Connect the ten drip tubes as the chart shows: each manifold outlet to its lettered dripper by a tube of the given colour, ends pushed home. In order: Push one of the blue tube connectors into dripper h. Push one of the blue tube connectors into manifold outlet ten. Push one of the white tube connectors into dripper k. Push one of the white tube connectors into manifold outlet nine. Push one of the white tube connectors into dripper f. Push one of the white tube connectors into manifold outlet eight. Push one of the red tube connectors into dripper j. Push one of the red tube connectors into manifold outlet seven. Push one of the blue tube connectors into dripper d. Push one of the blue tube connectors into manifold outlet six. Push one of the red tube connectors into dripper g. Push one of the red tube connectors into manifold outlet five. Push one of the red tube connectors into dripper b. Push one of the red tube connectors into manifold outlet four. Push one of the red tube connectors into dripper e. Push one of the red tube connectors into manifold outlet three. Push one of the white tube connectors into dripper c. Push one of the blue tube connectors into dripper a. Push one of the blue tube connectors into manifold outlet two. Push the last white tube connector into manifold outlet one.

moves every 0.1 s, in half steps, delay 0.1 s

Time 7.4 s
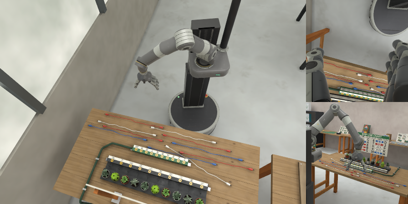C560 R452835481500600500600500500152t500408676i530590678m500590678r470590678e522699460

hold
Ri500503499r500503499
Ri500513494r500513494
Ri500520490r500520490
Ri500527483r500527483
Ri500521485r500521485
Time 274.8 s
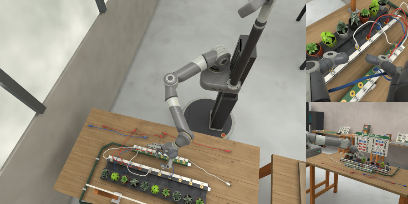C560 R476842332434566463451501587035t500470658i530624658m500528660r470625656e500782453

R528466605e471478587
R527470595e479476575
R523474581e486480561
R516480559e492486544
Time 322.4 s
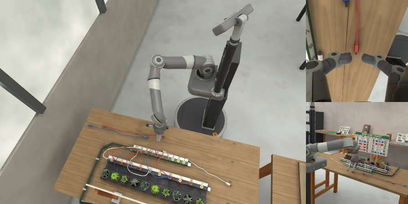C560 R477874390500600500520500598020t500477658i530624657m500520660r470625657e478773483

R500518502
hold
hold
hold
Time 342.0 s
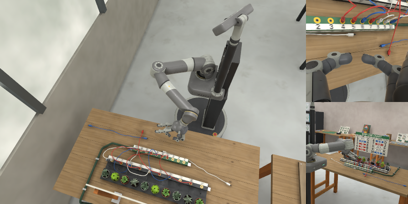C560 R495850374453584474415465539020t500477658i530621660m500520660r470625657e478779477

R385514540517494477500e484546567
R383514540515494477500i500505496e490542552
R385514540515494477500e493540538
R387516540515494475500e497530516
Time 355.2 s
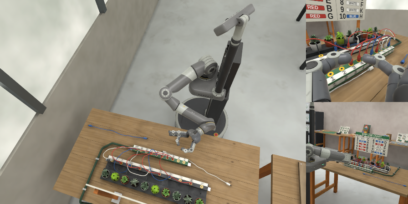C560 R516853354419506442442500581022t500476658i530625657m500521661r470624657e498820447

B448500500
B451500500
B460500500
B474500500
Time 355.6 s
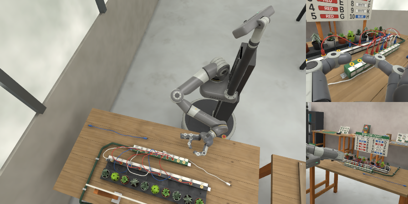C560 R536853348419506442442500581022t500476658i530625657m500521661r470624657e514821443

B489500500
hold
hold
hold
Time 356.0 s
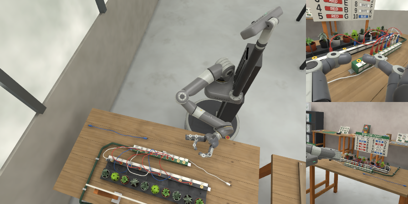C560 R542853347419506442442500581022t500476658i530625657m500521661r470624657e520821441

hold
hold
hold
hold
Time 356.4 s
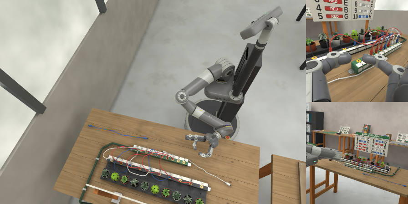C560 R542853347419506442442500581022t500476658i530625657m500521661r470624657e520821441

R506500496502498494500m500499499
R512500490502496486500t500501500
R521500479503494478500m500499500
R529502471505494468500
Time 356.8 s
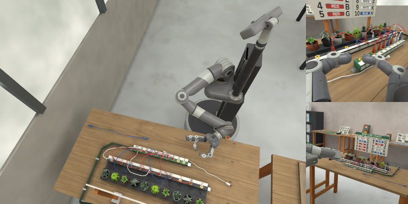C560 R545854344421515440440505580021t500477658i530625657m500521660r470624657e520817439

R539504465509492458500
R545502460510490452500
R545498458510490452500
R545498456512492450500
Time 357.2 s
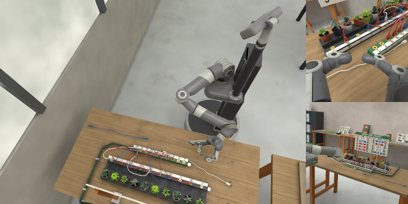C560 R553855337432540438439518578020t500477658i530625657m500520660r470624657e521813437

R545496456512494450500
R545494456512496450500e506502492
R544494454514498449500e511506484
R542496455514502451500e517504475
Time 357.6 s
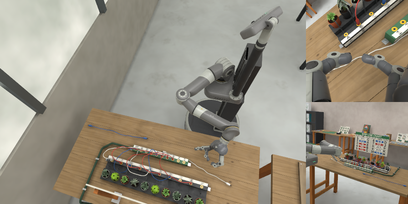C560 R563855327454567442447532579020t500477658i530625657m500520660r470624657e522810435

R543496457512510456500e527506465
R543496457513518460500
R543498457513528462500
R543498457511534466500e548480444
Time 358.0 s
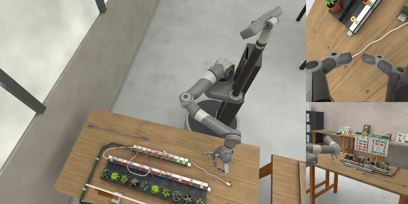C560 R573855317474585454468538587020t500477658i530625657m500520660r470624657e528810427

R541502461511538470500e554488444
R539508463513538474500
R537518463515540475500
R535526465515542475500
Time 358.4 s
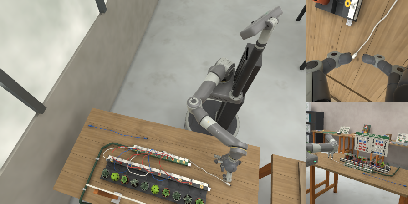C560 R583856309483594470503531595020t500477658i530625657m500520660r470624657e540806414

R533532467515542477500e568502454
R531536469515540481500
R529542471513536484500
R523544475512532488500
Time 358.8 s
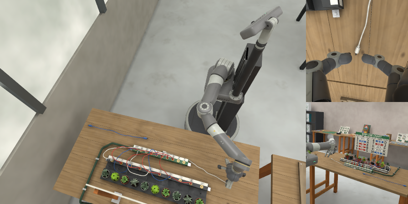C560 R591865301493599488541514590020t500477658i530625657m500520660r470624657e561805401

R515546483510524492500
R510542490506514494500
R504532496
R500522498498502500500
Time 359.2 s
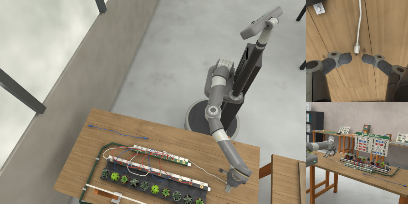C560 R594875299497600495553506585020t500477658i530625657m500520660r470624657e570807398

R500512500
hold
hold
hold
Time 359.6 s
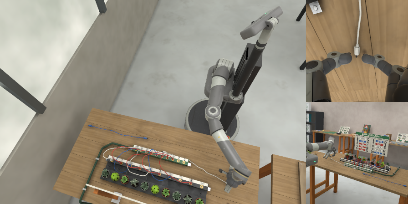C560 R594876299496600494553507584020t500477658i530625657m500520660r470624657e569808398

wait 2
R500508500
R500520500
R500530500e506520498
R500534500e506524500
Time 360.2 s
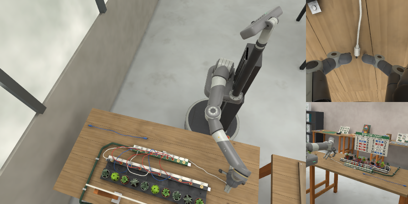C560 R593879298496600494553507584020t500477658i530625657m500520660r470624657e570810398

R500532500
R500522500
R500516502
R500510500
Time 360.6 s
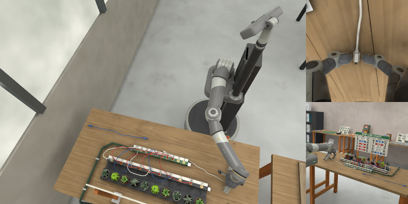C560 R594885298496600494553507584020t500477658i530625657m500520660r470624657e571813398

R500504500
hold
hold
Rt500504500m500496500
Rt500505500m500495500
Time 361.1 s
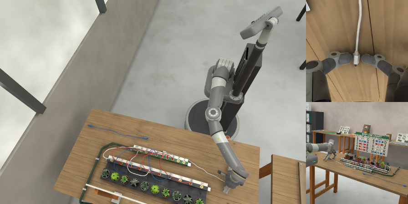C560 R593886298497600494553507584020t500477658i530625656m500520660r470625657e571814398

R500502500m500495500
Rt500504500m500495500
Rt500503500m500495500
Rt500504500m500495500
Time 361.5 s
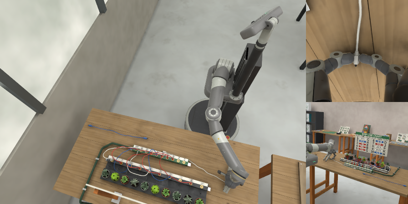C560 R593886298497600494553506584009t500482658i530625656m500514661r470625657e571814398

Rt500502498i500498501m500495497r500499501
Ri500496504r500497503
Rt500503498i500494505m500493497r500496503
Ri500494505m500495498r500496503
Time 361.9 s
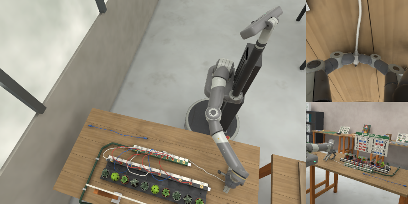C560 R594886298497600495553506584007t500482658i530624658m500512660r470624658e571814398

Rt500504498i500496503m500494498r500496503
Rt500505498i500498502m500493497r500493506
hold
Rt500506497i500498502m500492496r500493506
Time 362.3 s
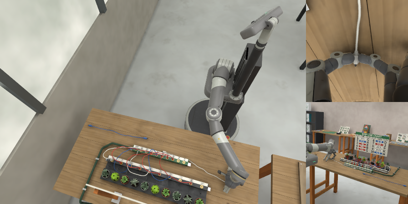C560 R594886299497600496553505584006t500483658i530621660m500512660r470621660e572813398

Rt500507496m500490495r500494504
hold
Rt500508496i500496503m500489494r500495504
Rm500488494r500493505
R498500498
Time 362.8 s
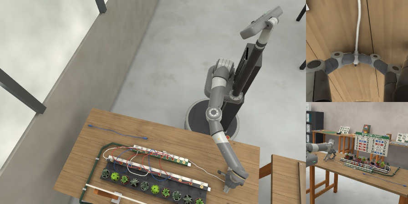C560 R594886299498600495553505585006t500483658i530621660m500512660r470620661e572813398

R498492500t500509495i500494505m500487492r500492506
R494476504496496504500i500493506m500486492r500493505
R488458510494494506500t500510494m500485491r500493505
R479436523494490506500i500499501r500494504
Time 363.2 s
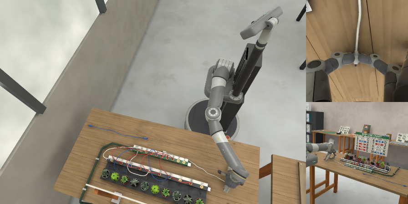C560 R593884299497600495552506585006t500483658i530616664m500512661r470613666e570812398

R471422535496488506500m500484490r500495503e433472528
R458410545496486506500e425468535
R450406554496486506500t500511493i500499500m500482489r500497502e420462545
R446402560498486506500e424452549
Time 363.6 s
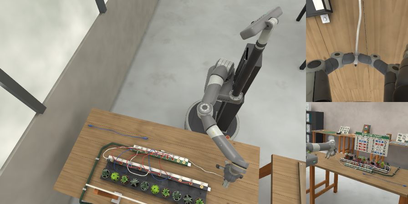C560 R587867306492599489544513589006t500483658i530615666m500512661r470607670e555806405

R446402562498486506500t500512492i500499501m500481488r500498502
R446404562498484508500t500513492i500494504r500497501e438446552
R444404562500484508500i500494504m500480487r500497501e448448550
R444404560500486508500i500499501m500479487r500498501e454446552
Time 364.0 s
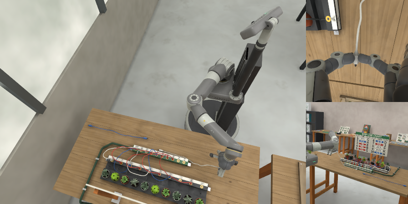C560 R575846319488598484533519593005t500483658i530613667m500512661r470605672e538795416

R446402560498486508500t500514491i500505496m500479486r500498501e456442558
R446402562498486508500e460442559
R444402562500486508500t500515490i500504497m500478485r500497501e466444559
R444406560500486508500e472444559
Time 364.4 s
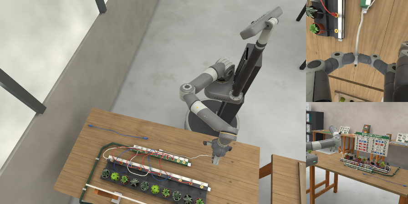C560 R561822334483596479519524595005t500483659i530606671m500512660r470601673e525781433

R442410562502486510500t500516490i500504497m500476484r500498501e474448563
R436418566504486512500e476452565
R430430570504488512500t500517489i500503498m500475483r500498502e476458569
R423446575506488514500e477468573
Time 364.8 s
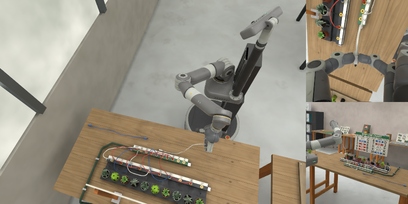C560 R549806346479595477508525597005t500483659i530605672m500512660r470599674e520774444

R417456577509488516500t500517488m500474482r500497502e479476573
R413462579509488516500e483466585
R411466581509488516500
R411466583511488516500i500502499e491466592
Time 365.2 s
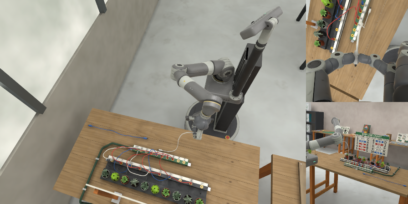C560 R531796363470593479496521598005t500483659i530606672m500512661r470597676e514768462

R413468583511490516500
R413468581511490516500e499476588
R411468581511490516500e501484584
R411468581511490516500e505486582
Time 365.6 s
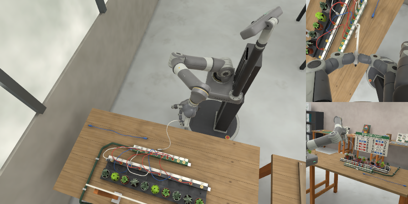C560 R511789381461590482485514598005t500483659i530607671m500512661r470596676e512763482

R415470579511490516500e505494576
R424472573510492514500
R436478560508492512500e508496554
R451484542506494510500
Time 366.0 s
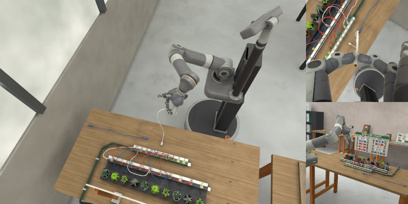C560 R490782400452586485475503597005t500483659i530608671m500512661r470596676e513762501

R471488529504498506500
R486494514
hold
hold
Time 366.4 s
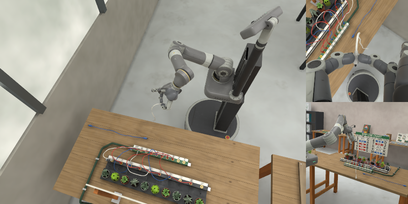C560 R484780405449585486473500596005t500483659i530608671m500512661r470596676e514762505

hold
hold
R500500500
hold
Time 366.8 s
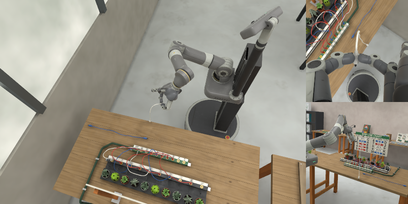C560 R484780405449585486474500596005t500483659i530608671m500512661r470596676e514762505

hold
hold
R504512494498500504500
R508528488498500506500
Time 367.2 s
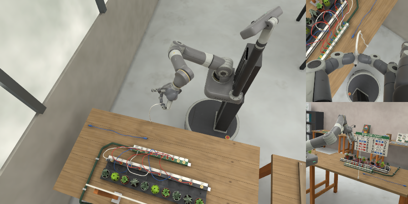C560 R484780405449585486474500596005t500483659i530608671m500512661r470596676e514762505

R511550480498500510500e486534492
R515570471496500514500e480550489
R519590465495500518500e477560485
R523600459495500522500e479558475
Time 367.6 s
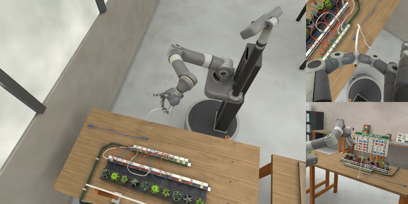C560 R487790401443581485474500596005t500483659i530608671m500512661r470596676e511769503

R526602453495500524500e481556465
R530598449495500524500e484546455
R534590441495500524500e488534438
R536582433495500526500e495520416
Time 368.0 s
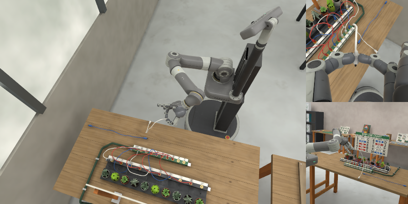C560 R493815389428567481474499597005t500483659i530608671m500512660r470596676e507782491

R539576423497500528500e502510396
R541570417497500530500e512504380
R543566412495498530500e520514375
R543564412493494530500e524532383
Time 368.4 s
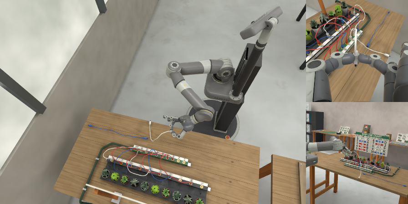C560 R500829374417552480475496597005t500483659i530608671m500512660r470596676e508783472

R541564415491486528500e523550405
R541566415487478526500e521560425
R539566417485470527500
R539566419483466527500
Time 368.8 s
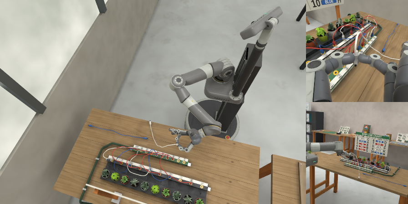C560 R509843354410531469467497594005t500483659i530608671m500512661r470596676e513793450

R534562429483468523500
R528560441487472518500
R519556457490478514500
R509550474494486510500
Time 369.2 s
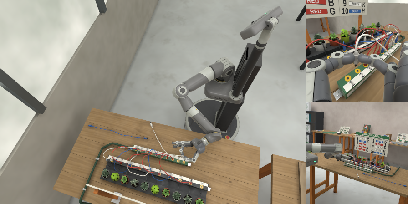C560 R518859337417510446446500584005t500483658i530608670m500512661r470596676e520803437

R502540488498492504500
R500534498
R498524502
R498514500
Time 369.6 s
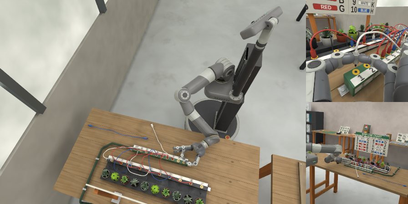C560 R519867334419506442441500581005t500483658i530608670m500512661r470596676e521806435

hold
hold
hold
hold
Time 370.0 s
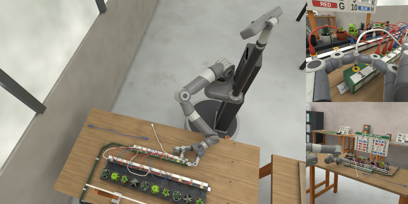C560 R519868334419506441441500581005t500483658i530608670m500512661r470596676e522807435

R498504502
R498508502
R498510502
R500510500
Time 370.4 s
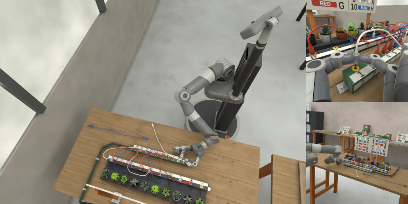C560 R519869334419506441441500581005t500483658i530608670m500512661r470596676e521807435

R502510500
R500510500
R500510502
R500512502
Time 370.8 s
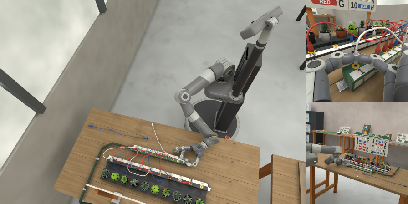C560 R519871334419506441441500581005t500483658i530608670m500512661r470596676e522809435

R500512500
hold
hold
hold
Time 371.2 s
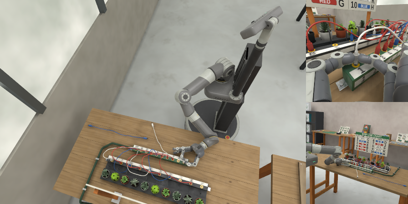C560 R519872334419506441441500581005t500483658i530608670m500512661r470596676e522810435

R500504500t500509494m500486492
R500502500t500500501m500499500
R500500500t500498500m500501500
Rt500497500m500503500
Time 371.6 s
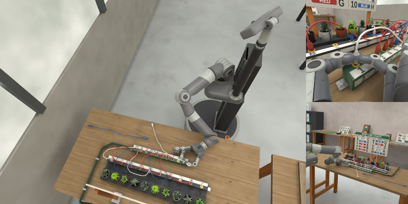C560 R519872334419506441441500581006t500483659i530608670m500512661r470596676e522810435

R498500500t500496500m500504500
R498500500500502500500t500492500i500505497m500509500r500508496
R498498500506510492500t500493499i500509494r500517490
R498498498511518480500t500497499i500507495m500505499r500517490
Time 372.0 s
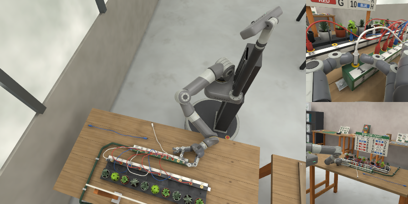C560 R518872334418509444444500583020t500476658i530612668m500520661r470604672e522810435

R498498496515524471500i500506495r500516489
R498498498519528465500t500501500i500507494r500513490e508494488
R500498498519530461500i500505496r500510492
R500498496517532459500i500506495
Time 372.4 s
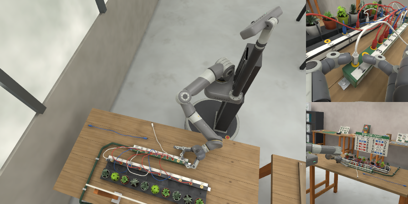C560 R518873334414536465462500593022t500476658i530617664m500522660r470622660e524809432

R498500498513532460500
R496498498511532462500t500504500i500506494m500496500r500501499
R498500498507528466500t500505500m500495500e512500486
R498500500505520472500m500495500
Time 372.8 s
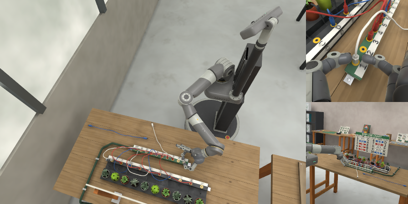C560 R518873334421560486483500598019t500478658i530620661m500520660r470624658e526809429

R498500502503512484500t500504500m500495500
R500498500500504494500t500498500m500495500
Rt500498500m500495500
Rt500502498i500505496m500495497r500501499
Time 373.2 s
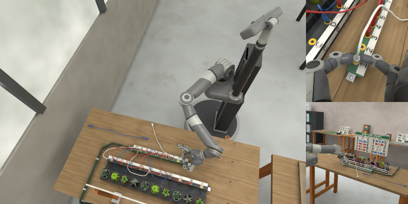C560 R518874334427568493490500600012t500479658i530619662m500514660r470623658e527809428

Rt500510495i500502499m500487492r500498502
Rt500516491i500497502m500479486r500494505
Rt500516491i500492506m500478485r500491507
Rt500516491i500492506m500476485r500491507
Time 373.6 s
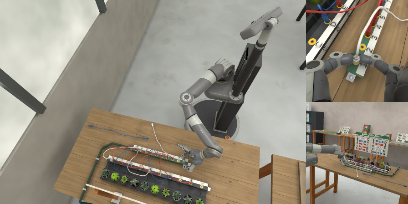C560 R517874334427568492490500599008t500482657i530618662m500513659r470618663e527809428

Ri500492506r500494504
Ri500492505r500498502
Ri500492505r500499500
Ri500492505m500475484r500501499
